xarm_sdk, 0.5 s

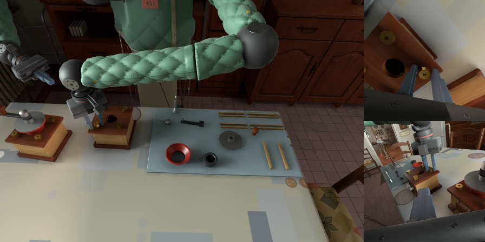R 324 -470 183, 70 68 -22, 70 -72 0, 0. L 515 -323 118, 0 0 -100, 30 -95 0, 28. Base. Camera 1078 -175 716, -63 19 -75, 26 97 3
right.set_servo_cartesian([323.6, -470.2, 183.5, 179.9, -77.2, 44.2])
right.set_gripper_position(0)
left.set_servo_cartesian([515.2, -323.0, 117.6, 179.9, -0.1, 17.4])
left.set_gripper_position(213)
base.move(0.0, 0.0, 0.0)

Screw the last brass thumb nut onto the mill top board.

right.set_servo_cartesian([323.6, -470.3, 183.2, 179.9, -77.2, 44.2])
right.set_gripper_position(1)
left.set_servo_cartesian([515.2, -322.9, 117.2, 180.0, 0.1, 79.9])
base.move(0.0, -0.1, 0.0)
